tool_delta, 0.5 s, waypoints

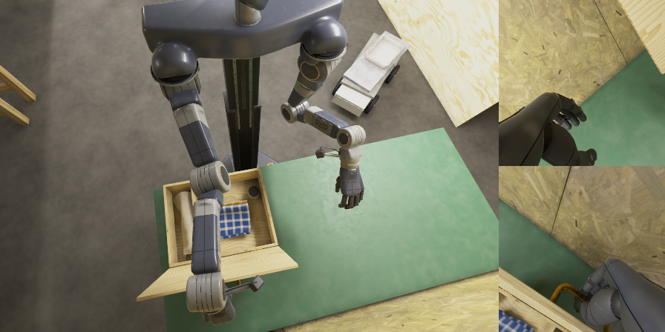R -70 815 -30, -10 90 43, 19 44 -87, 0, tips 14 42 123, 17 50 123, 4 48 122, -13 50 122, -29 55 110. L 328 949 275, 2 98 -18, -11 18 98, 45, tips 14 -17 125, 21 -77 126, 4 -78 125, -13 -78 122, -28 -80 109. Base. Camera 2060, 0 92 39, 100 0 0

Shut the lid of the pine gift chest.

R500454507487500501500t505529485i503486493m501498499r501495498l502494498 L500502499500500500501t500500500m500500500r500500500l500500500 B500500500
